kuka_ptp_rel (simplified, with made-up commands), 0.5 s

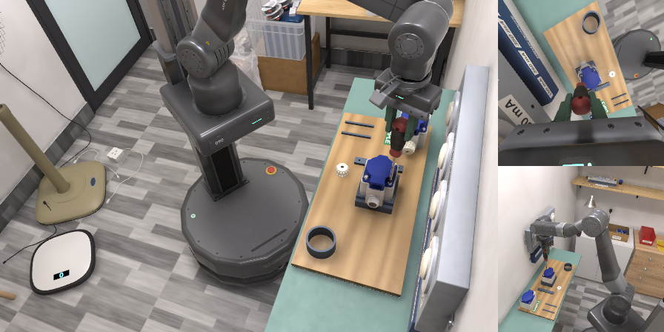R joints -24 38 67 0 75 99, 596 172 1089, 0 0 -100, -96 -27 0, 31. Torso joints 502. Base. Camera 1000 -320 1750, -60 23 -77, 52 84 -15

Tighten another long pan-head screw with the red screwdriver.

PTP_REL {A1 0.01, A2 -0.44, A3 -0.49, A4 0.15, A5 0.97, A6 12.34}
GRIP(0.0)
